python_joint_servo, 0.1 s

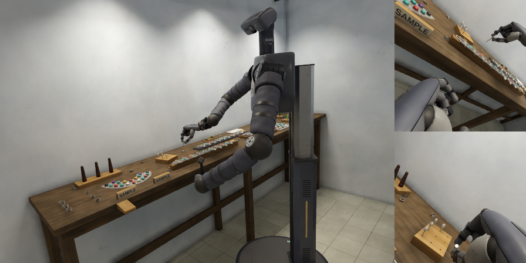R joints 50 46 -91 116 -16 -80 108, 536 -177 128, 49 -1 -87, 84 -24 48, 0, tips 15 35 124, 16 56 125, 7 45 62, -10 42 56, -22 41 51. L joints 15 44 -56 76 139 -51 -27, 357 121 12, -53 -81 -24, -85 49 22, 28, tips 16 -17 107, 17 -77 108, 6 -44 74, -10 -40 66, -21 -39 60. Torso joints 839. Base. Camera 228 1330 521, 14 -97 -22, -99 -13 -9
right.servo_j([0.873, 0.802, -1.592, 2.021, -0.286, -1.392, 1.877])
right.gripper.move(0.000)
right.move_thumb(0.015, 0.035, 0.124)
right.move_index(0.016, 0.056, 0.125)
right.move_middle(0.007, 0.045, 0.062)
right.move_ring(-0.010, 0.042, 0.056)
right.move_little(-0.022, 0.041, 0.051)
left.servo_j([0.268, 0.776, -0.973, 1.329, 2.426, -0.894, -0.479])
left.gripper.move(0.028)
left.move_thumb(0.016, -0.017, 0.107)
left.move_index(0.017, -0.077, 0.108)
left.move_middle(0.006, -0.044, 0.074)
left.move_ring(-0.010, -0.040, 0.066)
left.move_little(-0.021, -0.039, 0.060)
torso.move(0.839)
base.move(0.000, 0.000, 0.000)

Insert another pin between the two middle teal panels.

right.servo_j([0.828, 0.815, -1.728, 2.107, -0.544, -1.516, 1.790])
right.move_thumb(0.017, 0.047, 0.120)
right.move_index(0.018, 0.045, 0.120)
right.move_ring(-0.011, 0.042, 0.056)
right.move_little(-0.021, 0.041, 0.052)
left.servo_j([0.268, 0.777, -0.974, 1.331, 2.426, -0.893, -0.478])
left.move_thumb(0.016, -0.017, 0.106)
